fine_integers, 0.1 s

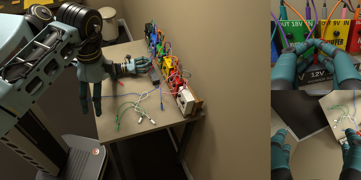R 409 -34 445, 0 0 -100, 0 100 0, 112, tips 19 -66 131, 19 66 131, -19 66 131, -19 -66 131. L 461 482 73, 95 29 10, 29 -96 -2, 0, tips 19 1 131, 19 -8 132, -19 -10 131, -19 10 131. Base. Camera 604 -349 888, -17 60 -78, 97 23 -4
40882,-3413,44530,-3,-31414,-17,11170,1861,-6586,13115,1857,6571,13121,-1857,6571,13121,-1857,-6570,13121,46092,48202,7341,-19391,-2665,-21450,0,1862,126,13116,1857,-788,13244,-1857,-1019,13092,-1857,1006,13093,0,0,0

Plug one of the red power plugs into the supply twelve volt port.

41031,-3271,44513,-4,-31397,15,11170,1861,-6583,13116,1857,6567,13123,-1857,6567,13122,-1857,-6567,13122,46080,48146,6746,-19593,-2754,-21320,0,1859,-2319,11505,1857,2998,10354,-1857,2395,10767,-1857,-2453,10701,3,-10,1
